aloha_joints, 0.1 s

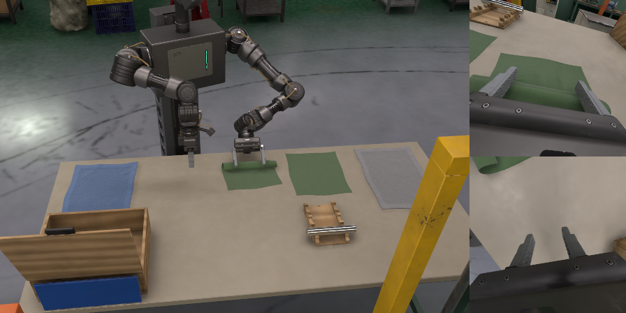R joints 114 18 -119 93 -68 12 93, 593 -188 117, 17 -6 -98, 92 -34 18, 51. L joints 59 29 -96 109 31 -59 -123, 623 62 37, 89 -31 -33, -33 -94 0, 109. Torso joints 641. Base. Camera 1904 -648 1259, -70 35 -63, 43 90 1
[1.021, 0.510, -1.681, 1.907, 0.539, -1.024, -2.145, 0.99, 1.997, 0.323, -2.079, 1.630, -1.192, 0.205, 1.626, 0.46, 0.641, 0.000, 0.000, 0.000]

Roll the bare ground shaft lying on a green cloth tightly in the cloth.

[1.023, 0.499, -1.648, 1.864, 0.445, -1.009, -2.076, 0.99, 1.997, 0.321, -2.080, 1.627, -1.191, 0.207, 1.624, 0.46, 0.641, 0.000, 0.000, 0.000]
